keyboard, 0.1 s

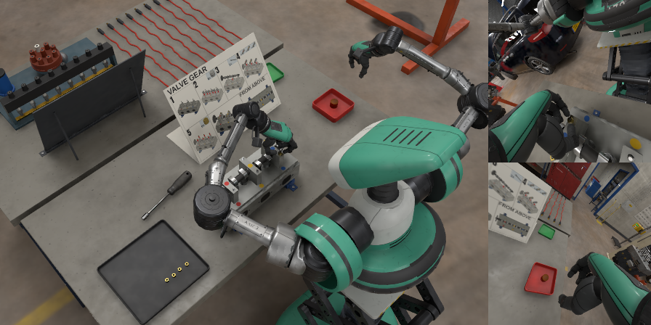R 362 1154 1271, 0 100 0, -43 0 90, 23, tips 15 21 125, 15 73 125, 6 44 74, -10 40 66, -21 39 59. L 91 1251 987, 0 100 -1, -99 -1 -12, 8, tips 18 -31 106, 18 -63 108, 6 -43 74, -10 -41 65, -22 -39 59. Base. Camera 1404, -1 80 61, 100 2 0

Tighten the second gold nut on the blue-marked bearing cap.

R> x1 L> r1 q11
